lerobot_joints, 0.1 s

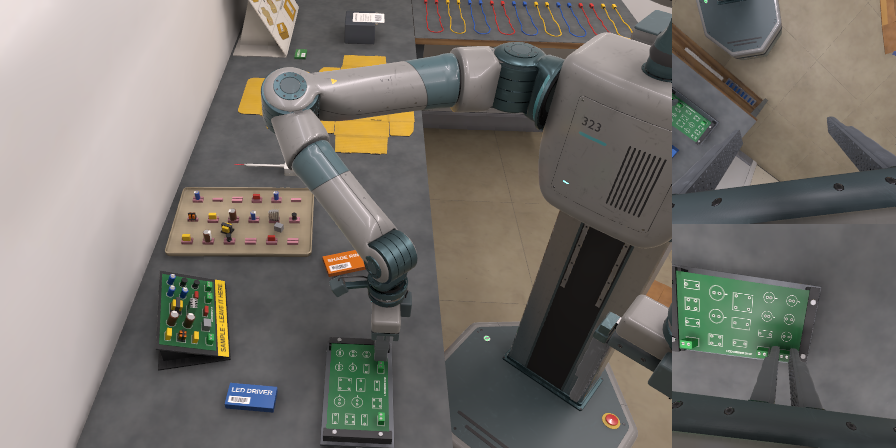R joints 91 40 -114 120 -101 70 132, 499 -184 44, 0 0 -100, -76 -65 0, 15. L joints 115 43 -95 106 111 -96 63, 559 227 362, 0 0 -100, 0 100 0, 128. Torso joints 698. Base. Camera 1044 204 992, -53 -50 -68, -69 73 1
{"right_j1.pos": 91.2, "right_j2.pos": 39.7, "right_j3.pos": -113.7, "right_j4.pos": 119.7, "right_j5.pos": -101.1, "right_j6.pos": 69.6, "right_j7.pos": 131.7, "right_grip.pos": 12, "left_j1.pos": 115.3, "left_j2.pos": 43.1, "left_j3.pos": -95.5, "left_j4.pos": 105.6, "left_j5.pos": 110.9, "left_j6.pos": -96.5, "left_j7.pos": 62.7, "left_grip.pos": 100, "t1.pos": 697.8, "forward.pos": 0.0, "left.pos": 0.0, "turn_left.pos": 0.0}

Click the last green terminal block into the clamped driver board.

{"right_j1.pos": 91.3, "right_j2.pos": 39.7, "right_j3.pos": -113.7, "right_j4.pos": 119.8, "right_j5.pos": -101.0, "right_j6.pos": 69.8, "right_j7.pos": 131.6, "right_grip.pos": 0, "left_j1.pos": 115.3, "left_j2.pos": 43.2, "left_j3.pos": -95.5, "left_j4.pos": 105.7, "left_j5.pos": 110.8, "left_j6.pos": -96.4, "left_j7.pos": 62.8, "left_grip.pos": 100, "t1.pos": 698.2, "forward.pos": -0.1, "left.pos": -0.1, "turn_left.pos": 0.0}
